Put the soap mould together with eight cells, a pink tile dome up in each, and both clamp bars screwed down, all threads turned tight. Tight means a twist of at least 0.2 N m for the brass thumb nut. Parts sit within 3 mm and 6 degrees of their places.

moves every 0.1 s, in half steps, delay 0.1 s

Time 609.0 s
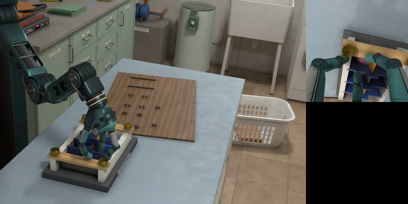C525 R473675520499600500416499554044t500470652i526515652m474515652e420649572

hold
hold
hold
hold
hold
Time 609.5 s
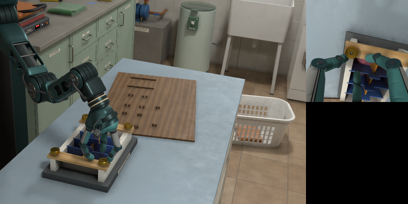C525 R473676519500600500416500554044t500470653i526515652m474515652e419649572

hold
hold
R498498477
R494500458
R476498453
R455500466
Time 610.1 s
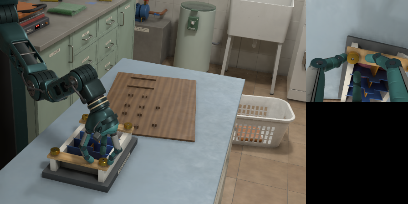C525 R472676514500600500416500554046t500466653i526515652m474515652e419645569

R443500492t500504499
R446500520t500506498
R469498544t500503499
R495500552t500501500
R524502544t500499500
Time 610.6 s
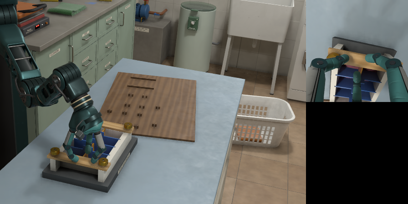C525 R462675517500600500416500554043t500471652i526515652m474515652e413653570

R542502527
R548500503t500499500
R546498480
R529498459
R507500449t500498501
